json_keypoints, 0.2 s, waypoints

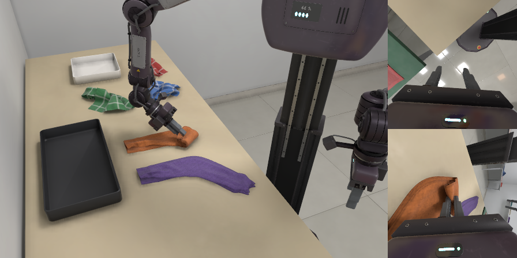R 34 -405 37, -4 78 -62, -3 62 79, 7. L 269 169 182, 0 0 -100, -100 0 0, 52. Base. Camera 942 28 803, -74 -31 -60, -39 92 0
{"right": {"points": [39.5, -499.1, 110.9, 34.6, -413.4, 26.0, 33.7, -396.5, 47.4]}, "left": {"points": [269.4, 168.1, 301.8, 232.9, 168.8, 181.9, 305.4, 168.7, 181.8]}, "base": [0.0, 0.0, 0.000]}

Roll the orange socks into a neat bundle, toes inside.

{"right": {"points": [39.2, -502.7, 106.5, 34.5, -418.0, 20.5, 33.6, -400.9, 41.8]}, "left": {"points": [269.9, 167.9, 301.7, 233.5, 168.6, 181.8, 305.9, 168.5, 181.6]}, "base": [-0.3, 0.0, 0.000]}
